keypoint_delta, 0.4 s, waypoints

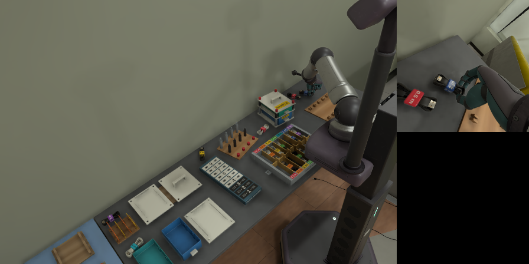R 573 1260 1690, 0 100 0, 66 0 75, 22, tips 15 30 124, 23 67 125, 7 67 125, -10 40 61, -21 40 56. Base. Camera 1298, -8 66 74, 99 12 0

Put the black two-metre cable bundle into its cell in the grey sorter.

R530429483516499505497499481t502525491i498486496m500487495r500501496l500501497 B500500500
